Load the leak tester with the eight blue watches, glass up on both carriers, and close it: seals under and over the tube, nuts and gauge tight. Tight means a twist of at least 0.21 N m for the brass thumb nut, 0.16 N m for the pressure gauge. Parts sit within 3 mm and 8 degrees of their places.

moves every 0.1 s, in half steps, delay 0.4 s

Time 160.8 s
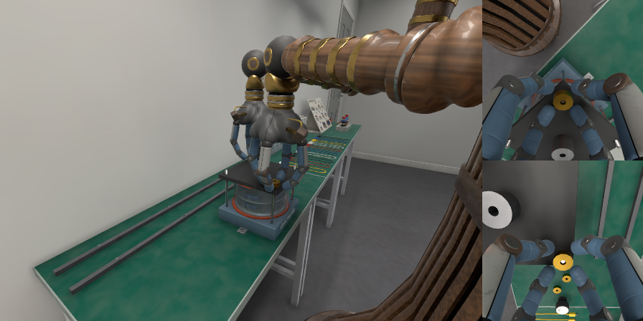C520 R508558424500600500462500592040t500470679i530500679m500530679r470500679e610491403 L519558371500600501461501408041t500530678i530500679m500470679r470500679e562489275

R503498500500410500500 L503500500500412500500
R503500500501410501500 L503500500500410500500e510500507
R501500499501410501500 L501498499500410500500
R501498499500410500500 L501498499500412500500
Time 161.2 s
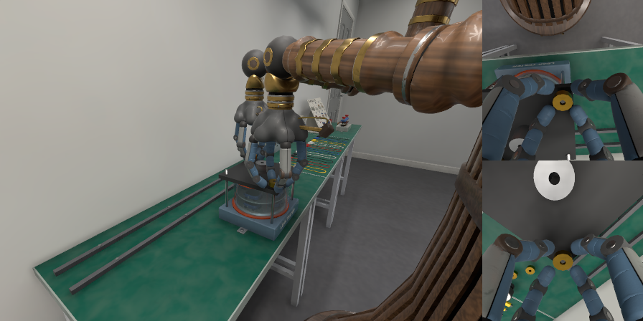C520 R508558424500600499411500546040t500470679i530500679m500530679r470500679e610491403 L519558371500600500530500404041t500530678i530500679m500470679r470500679e566489278

R501498499500410500500 L501498499500412500500
R503498500500410500500 L501500499500412500500
R503498500500410500500 L501500499500412500500
R501498499501410501500 L501498499500410500500
